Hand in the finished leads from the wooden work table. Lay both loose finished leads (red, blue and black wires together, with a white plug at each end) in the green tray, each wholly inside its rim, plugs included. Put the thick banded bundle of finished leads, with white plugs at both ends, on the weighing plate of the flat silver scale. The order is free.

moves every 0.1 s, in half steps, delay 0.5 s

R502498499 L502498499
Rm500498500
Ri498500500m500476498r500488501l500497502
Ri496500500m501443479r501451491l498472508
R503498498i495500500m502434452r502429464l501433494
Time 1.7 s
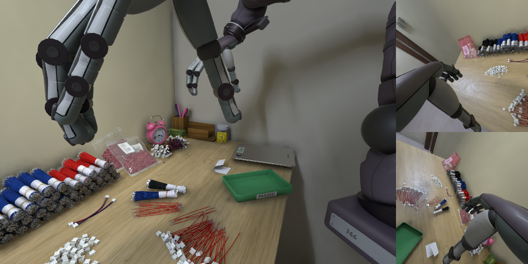C518 R512517403500600500405500469114t515476637i521609641m504609641r487610636l472611618e622450386 L492512296500600500595500531114t515524637i521391641m504391641r487390636l472389618e610455298

Ri496500500m502455446r504440438l505425460
Rm502483463r502471451l507454439
Rr502494476l504487456
Rm500499495r501499492l502502480
Rt500501500i500499500r500501494l501502494
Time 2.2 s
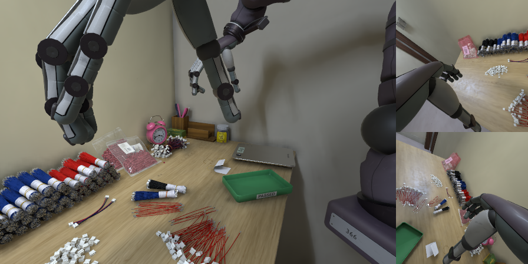C518 R512517403500600500405500469091t515475637i517609641m505552618r489560625l470577626e622450386 L492512296500600500595500531114t515524637i521391641m504391641r487390636l472389618e610455298

R488506496500504500500t500511502i500488500r500501495
R467518493500508500500t500513502i500488500
R437532489500514500500t500515502i500488500
R415544484501520502500i500488500
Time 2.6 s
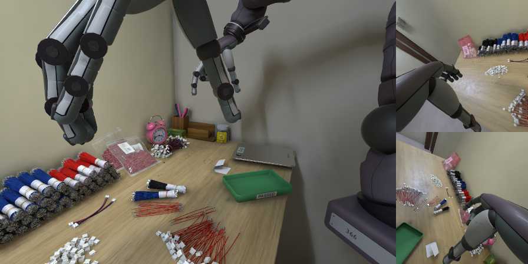C518 R512517403500600500405500469082t515475637i515609641m507536581r491531575l477530566e622450386 L492512296500600500595500531114t515524637i521391641m504391640r487390636l472389618e610455298

R402554479501524502500i500488499
R396558473501526502500i500488494
R394560467501528502500t500504497i500488486
R395562462501530502500t500508496i500488484
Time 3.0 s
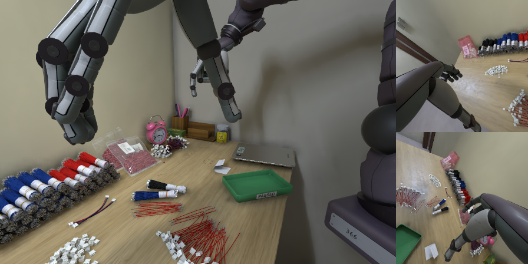C518 R507519402501600500404501473064t515487639i515597641m506535580r491532570l478532563e618450387 L492512296500600500595500531114t515524637i521391641m504391641r487390636l472389618e610455298

R401564453501530502500t500512490i500489489
R405564443499530503500t500511485i500489495
R413564431501528504500t499511486i500490499
R420564419501526504500t499512491i500495500
